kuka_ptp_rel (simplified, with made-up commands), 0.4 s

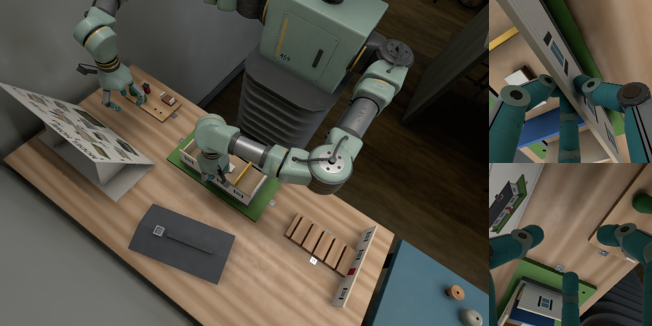R joints 89 68 -90 103 -125 108 1, 454 -411 168, 0 1 -100, -100 1 0, 57, tips 0 -36 146, 31 18 146, -32 18 147. L joints 85 5 -96 89 -127 103 52, 469 -42 104, -1 4 -100, 100 1 -1, 0, tips 0 11 145, 6 -4 145, -4 -4 145. Torso joints 388. Base. Camera 732 151 859, -42 -16 -89, -55 82 11

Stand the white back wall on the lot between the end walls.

R: GRIP(56.8)
L: PTP_REL {A1 -0.84, A2 0.07, A3 -0.36, A4 0.72, A5 -0.68, A6 -0.49, A7 1.01}
L: GRIP(39.4)
